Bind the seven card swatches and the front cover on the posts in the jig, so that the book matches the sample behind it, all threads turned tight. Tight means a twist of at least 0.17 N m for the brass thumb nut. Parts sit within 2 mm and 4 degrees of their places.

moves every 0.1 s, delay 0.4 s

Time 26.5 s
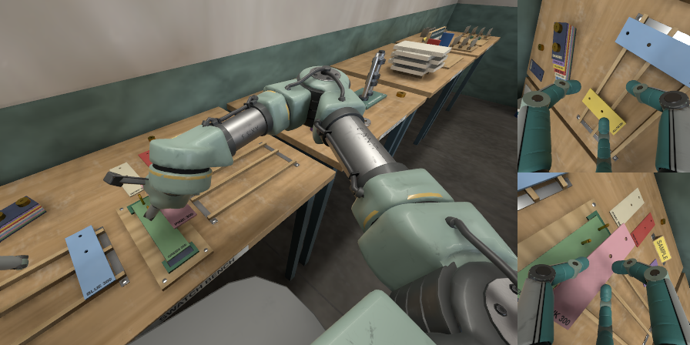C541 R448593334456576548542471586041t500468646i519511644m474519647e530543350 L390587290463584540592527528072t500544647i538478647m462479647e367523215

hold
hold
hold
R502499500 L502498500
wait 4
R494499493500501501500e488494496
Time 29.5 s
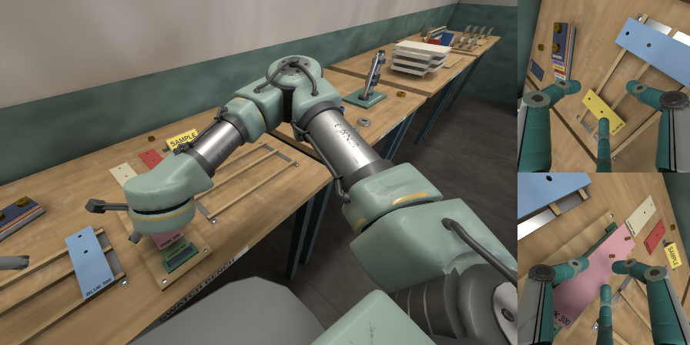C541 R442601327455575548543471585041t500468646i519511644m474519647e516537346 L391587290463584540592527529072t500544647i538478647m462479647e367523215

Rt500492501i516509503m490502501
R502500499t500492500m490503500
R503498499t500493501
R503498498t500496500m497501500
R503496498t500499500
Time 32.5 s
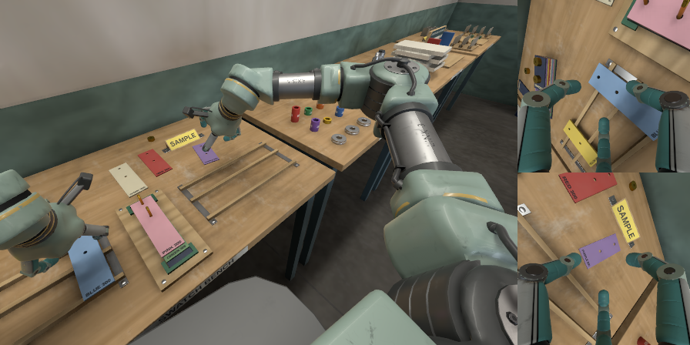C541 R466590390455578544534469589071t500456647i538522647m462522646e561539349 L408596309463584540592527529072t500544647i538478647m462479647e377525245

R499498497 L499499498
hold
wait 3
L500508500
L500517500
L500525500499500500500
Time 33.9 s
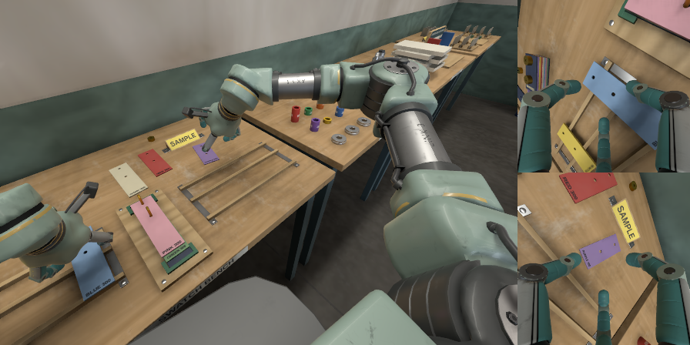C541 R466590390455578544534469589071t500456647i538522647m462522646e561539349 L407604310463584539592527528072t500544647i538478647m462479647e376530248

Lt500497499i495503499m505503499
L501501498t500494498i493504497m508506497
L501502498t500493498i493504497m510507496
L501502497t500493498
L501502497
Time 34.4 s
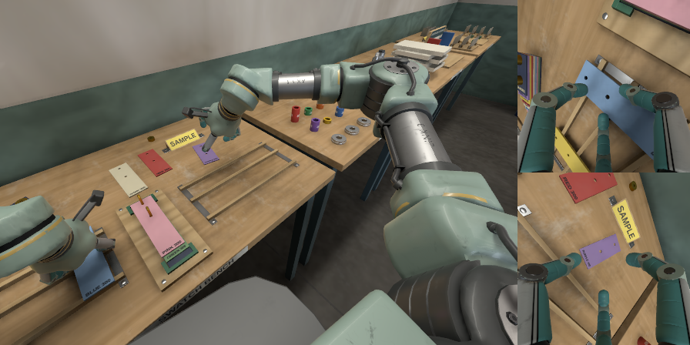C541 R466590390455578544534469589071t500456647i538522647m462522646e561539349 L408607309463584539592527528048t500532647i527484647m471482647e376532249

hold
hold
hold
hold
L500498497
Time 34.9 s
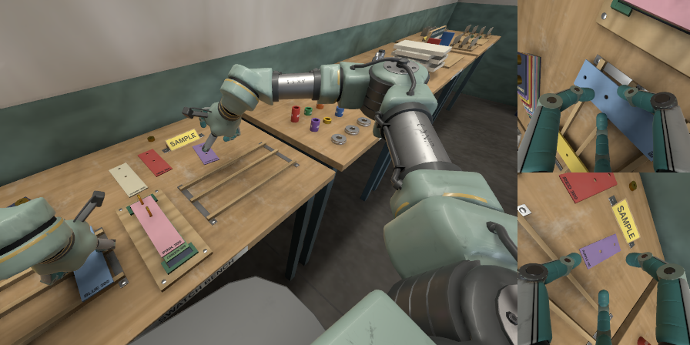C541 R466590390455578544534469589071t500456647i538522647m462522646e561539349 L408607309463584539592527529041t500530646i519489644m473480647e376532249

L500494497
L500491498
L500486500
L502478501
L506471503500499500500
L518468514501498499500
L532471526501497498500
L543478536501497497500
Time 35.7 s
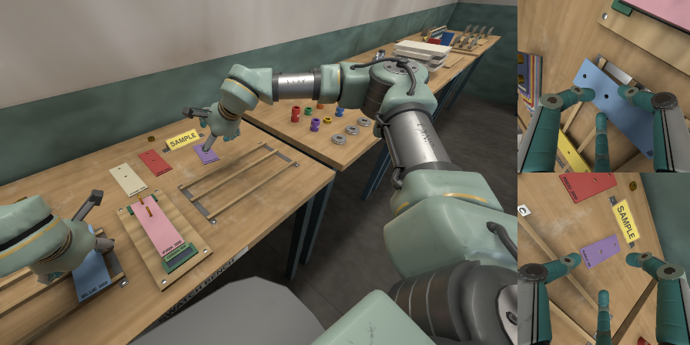C541 R466590390455578544534469589071t500456647i538522647m462522646e561539349 L408605309463584539592527528041t500531646i519489644m474480646e376531248

L548485539501497497500
L542493534501498497500
L532498525501498498500
L519499514
L509499506
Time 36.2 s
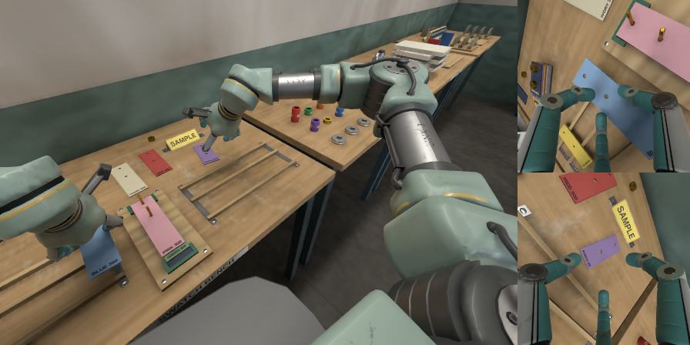C541 R466590390455578544534469589071t500456647i538522647m462522646e561539349 L418594317463585539592525531041t500531646i519489644m474480646e386523258

L503499501501500499500
hold
L500499499
hold
L502499501
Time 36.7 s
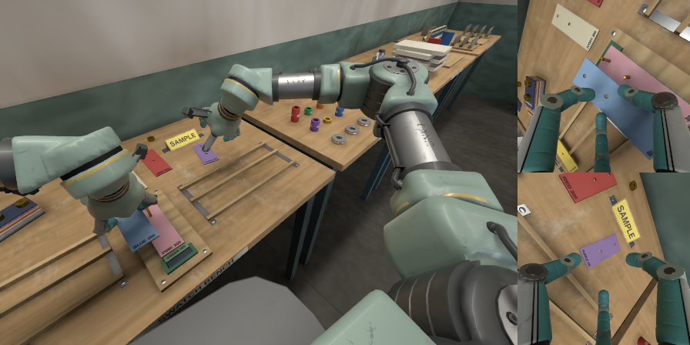C541 R466590390455578544534469589071t500456647i538522647m462522646e561539349 L428594326464585538591523534041t500531646i519489644m474480646e393524266

L506499504
L511500509
L516500513499500500500
L517502514
L515503511
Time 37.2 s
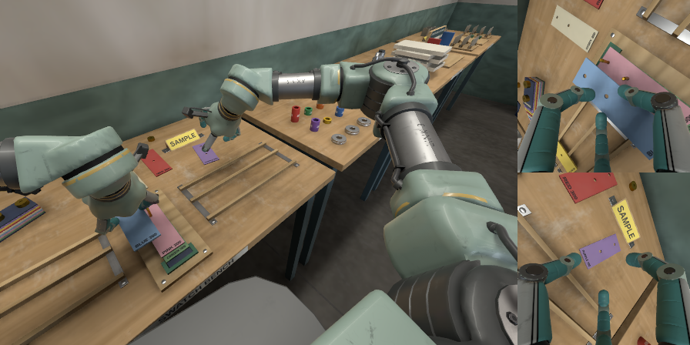C541 R466590390455578544534469589071t500456647i538522647m462522646e561539349 L429594327465585539592522534041t500531646i519489644m474480646e394524266

L509504507
L504503503
L501502500
L500502499
L500502499
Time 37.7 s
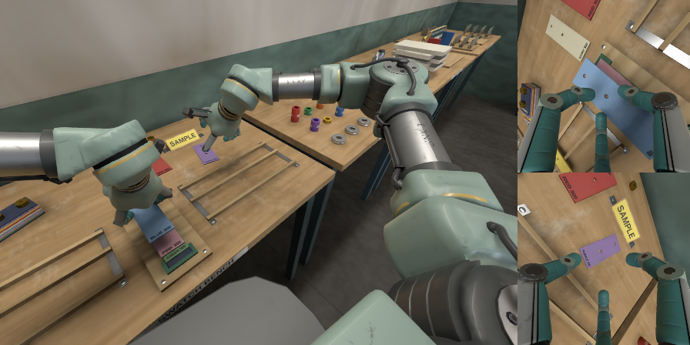C541 R466590390455578544534469589071t500456647i538522647m462522646e561539349 L435595332465586538591523533041t500531646i519489644m474480646e399525272

L500502499
L500503499
L500503498
L500504498
L500504498
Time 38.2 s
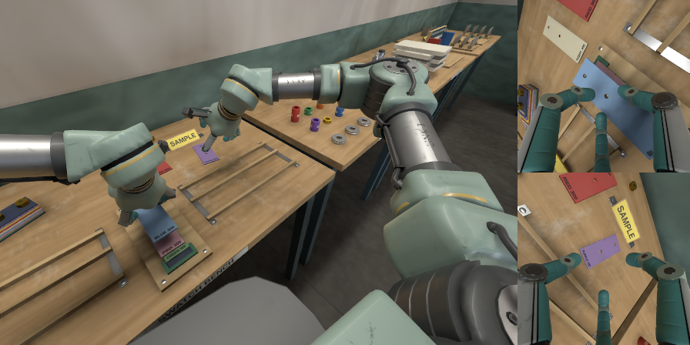C541 R466590390455578544534469589071t500456647i538522647m462522646e561539349 L435597332465586538591523533041t500531646i519489644m474480646e400526272

L500505499
L500507499
L500509499
L500510499
L500510499
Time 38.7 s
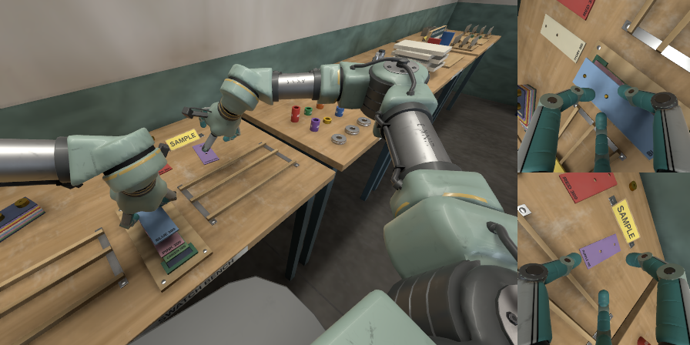C541 R466590390455578544534469589071t500456647i538522647m462522646e561539349 L435599332465586538592523533041t500531646i519489644m474480646e400527273

L500510499e500513504
L499509499t500495498i501499500m506508497
L499507498t500501500i507496502m500504499
Lt500507500i514492502m493500500
Lt500509500i515492502m491498500
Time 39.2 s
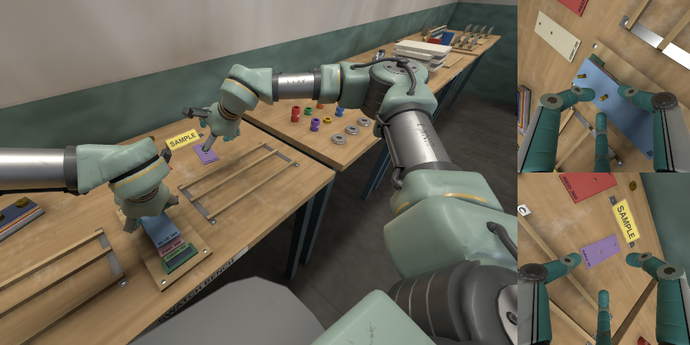C541 R466590390455578544534469589071t500456647i538522647m462522646e561539349 L435603332465586538591523533041t500531646i519489644m474480646e400530274

L499499499t500510500m490497500
L499498500m494498501
L499497500t500502500
L499496500t500499500m500500501
L499490499m501501500
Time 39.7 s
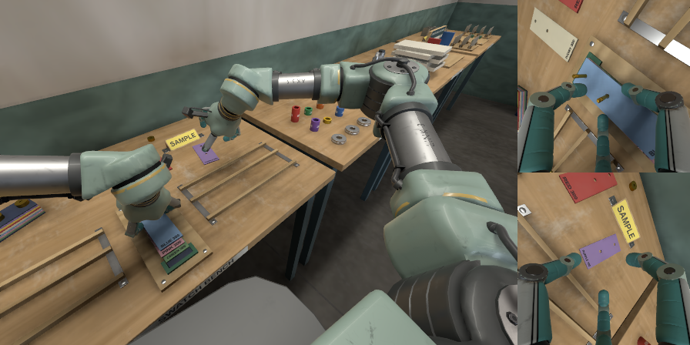C541 R466590390455578544534469589071t500456647i538522647m462522646e561539349 L435605332465586538592523533062t500540646i533481646m467480646e399532274

L498482498
R494499497 L491476492t500503500i503498500m498499499
R485500494 L479475481499501500500
R469502490 L465479469499502500500m498499500
R453503486 L453486459
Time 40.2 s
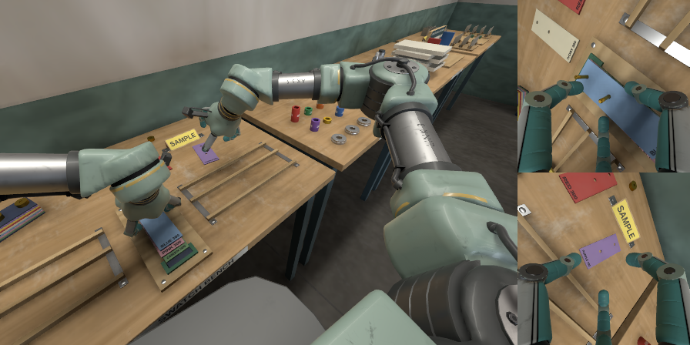C541 R466590390455578544534469589071t500456647i538522647m462522646e561539349 L435603332465586538592523533066t500541646i535480646m464479647e399531274

R440505483 L447492454499502501500
R433506480 L445495451499502501500
R430507480 L445496451499502501500
R429506479 L446496451499502500500
R429506479 L445497451499502500500
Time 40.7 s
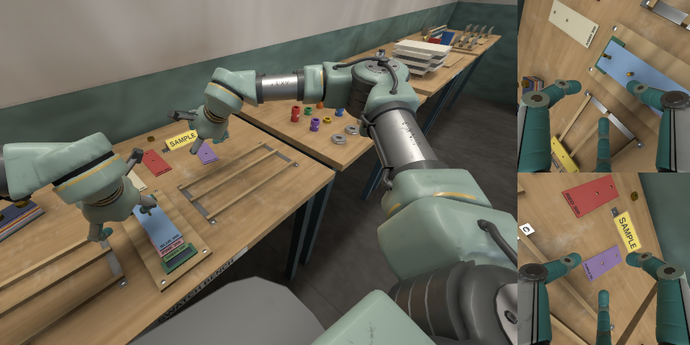C541 R453591387455578544534469589071t500456647i538522647m462522646e549539350 L421595321466586538592523531072t500544646i538478646m462478647e386525260

R429507478 L445497451499502500500
R430508479 L445498451499502500500
R432508480501499500500 L446498451499503501500
R441508482 L447500452
R454507486 L449502454499502501500
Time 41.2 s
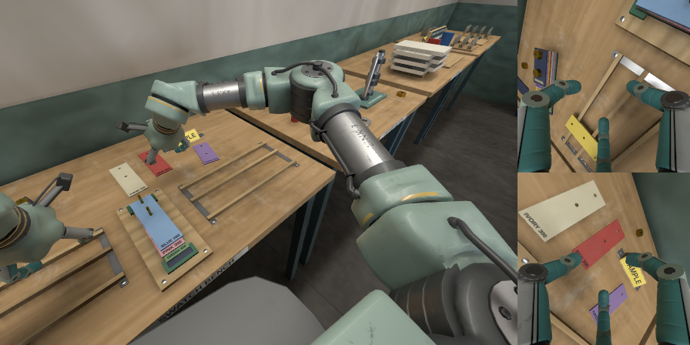C541 R425595379456578544534469589071t500456647i538522647m462522646e521541348 L399594302466586538593524528072t500544646i538478646m462478647e370526232

R471505490 L456504460499502500500
R486503495 L466504468
L478503479
hold
hold
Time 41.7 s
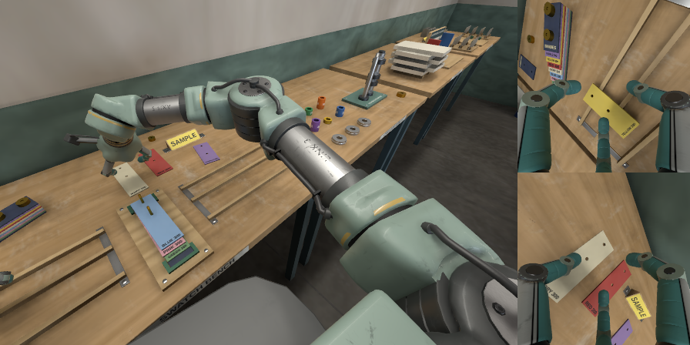C541 R402598373456578544533468589071t500456647i538522647m462522646e499545339 L378595284467586538594524525072t500544646i538478646m462478647e364533200

hold
hold
R501498499
L501498499
R501503500
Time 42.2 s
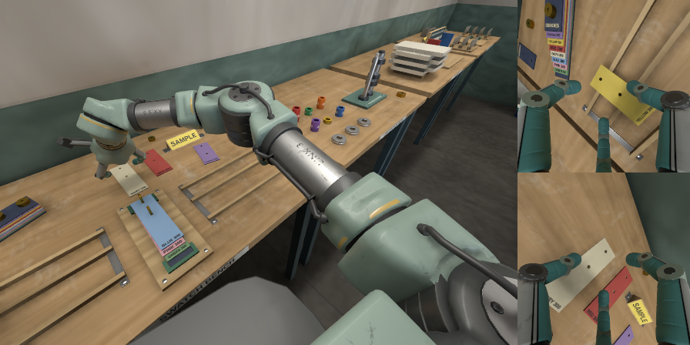C541 R401599373455578544533468589071t500456647i538522647m462522646e497545338 L372596278468587538594525524072t500544646i538478646m462478647e364537192

R502511501
R502520502
R502525502500501500500
R502525501
R502519500
R502512499t500508500i493496500m507496500
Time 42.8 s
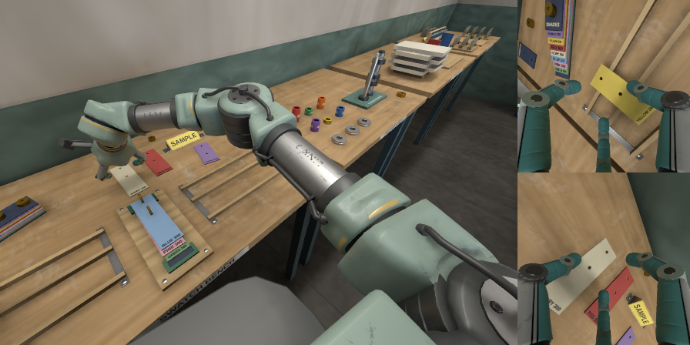C541 R400601373455578544533468589071t500456647i538522647m462522646e497546338 L372596278468587538594525524072t500544646i538478646m462478647e364537192

Rt500512500i490494500m510494500
R503502499t500512500i489494500m510494500
R503501498t500501500i498499500m502499500
Rt500504499i494497498m506496498
R503501498t500507498i491495497m510494497
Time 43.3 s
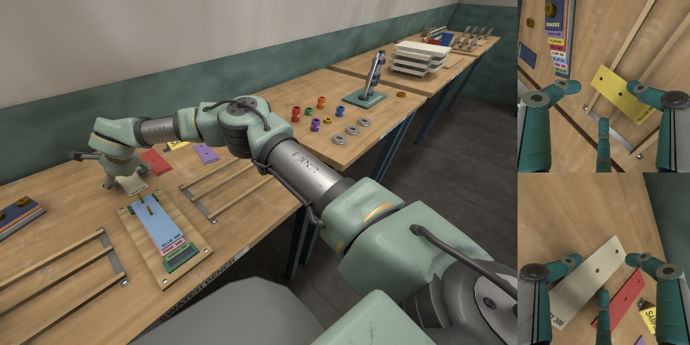C541 R401609373456578545534468589059t500463647i533519647m467519647e496552338 L372596278468587538594525524072t500544646i538478646m462478647e364537192

R503501498t500508498i490494497m511493497
R503501498
hold
R503501499
hold
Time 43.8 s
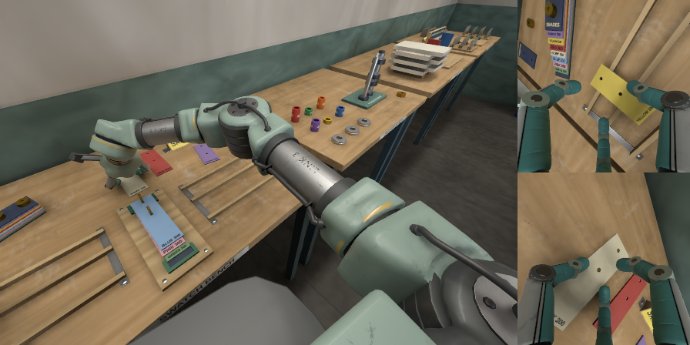C541 R401610373456578545534468589044t500469646i521512644m472519647e497552339 L372596278468587538594525524072t500544646i538478646m462478647e364537192

hold
R502499499
R502496499
R502492499
R501489499
R501482499
R502474499
R507465495
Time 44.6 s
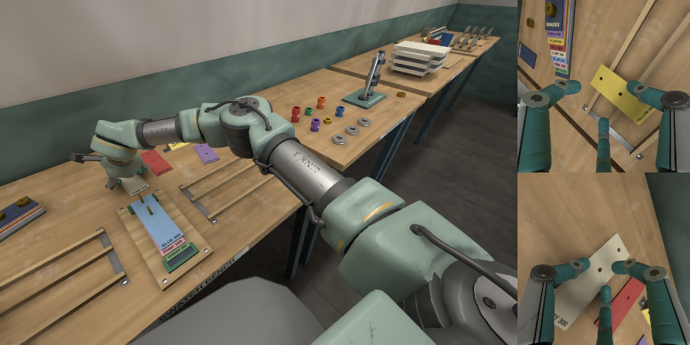C541 R401610373456578545534468589041t500470646i518511644m473520647e497552339 L372596278468587538594525524072t500544646i538478646m462478647e364537192

R515457489499501500500
R527458479498502500500
R540467469498503501500
R549479461498503501500
R554487458498503501500
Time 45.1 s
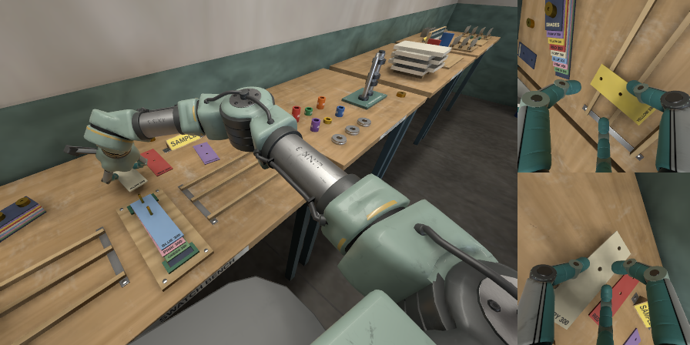C541 R402603372456578545534468589040t500469646i518511644m475520647e498547339 L372596278468587538594525524072t500544646i538478646m462478647e364537191

R555492456498503500500
R556495456498503500500
R555498456498503500500
R553502459498503500500
R546507464498503500500
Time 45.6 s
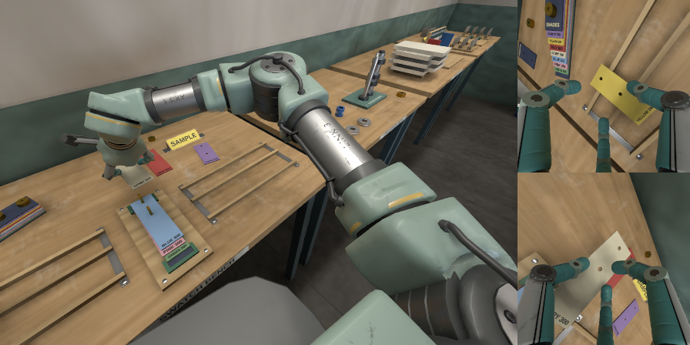C541 R416591360456578545537470588040t500469646i518511644m475520647e511534344 L372596278468587538594525524072t500544646i538478646m462478647e364537192

R535509472
R523509482
R513505490499501500500
hold
hold
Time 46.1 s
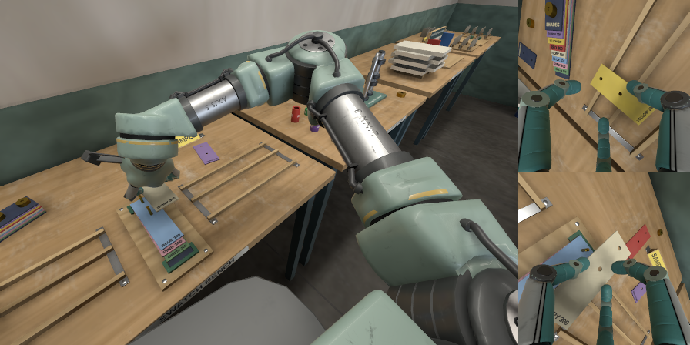C541 R437591344457579545540473587040t500469646i518511644m475520647e524528346 L372596278468587538594525524072t500544646i538478646m462478647e363537192

hold
hold
R501499500
hold
hold
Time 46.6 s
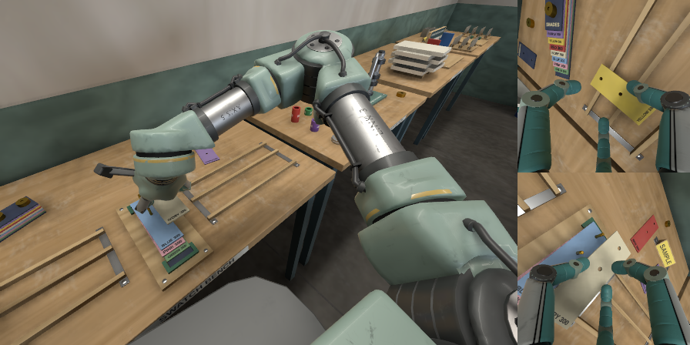C541 R443593339458579544542474587040t500469646i518511644m475520647e527529347 L372596278468587538594525524072t500544646i538478646m462478647e364537192

R502499501
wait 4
R497499496
R493500491500501500500
R487501486499501499500
R484501483
R486502485499501499500
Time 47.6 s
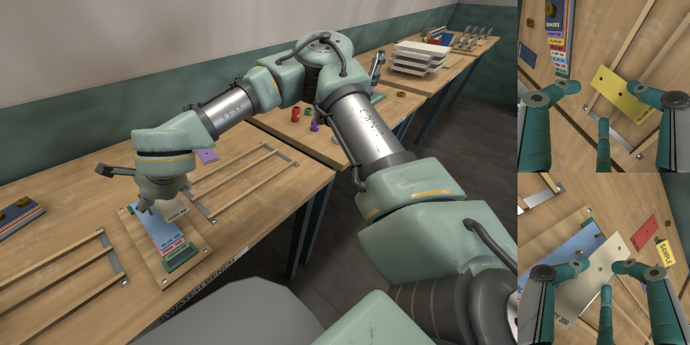C541 R443593339458579544542474587040t500469646i518511644m475520647e527529347 L372596278468587538594525524072t500544646i538478646m462478647e364537192

R491504488
R496504493
R499503497
R500502499
R501502499
